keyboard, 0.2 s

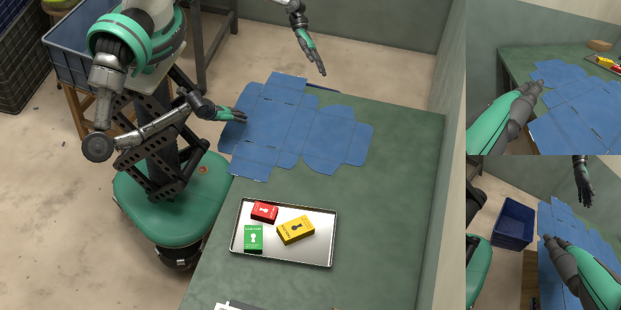R -90 1531 1389, -5 100 -7, 72 8 68, 30, tips 55 104 74, 27 145 95, 5 153 102, -18 145 97, -39 121 88. L 192 1495 1666, -45 70 -55, -82 -6 58, 30, tips 55 -104 75, 27 -144 97, 4 -154 102, -18 -145 98, -40 -121 87. Base. Camera 2409, -2 77 64, 100 3 0

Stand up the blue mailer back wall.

R> a3 f10 w10 q2 x1 L> d6 r14 s5 k7 q3 j10 x1
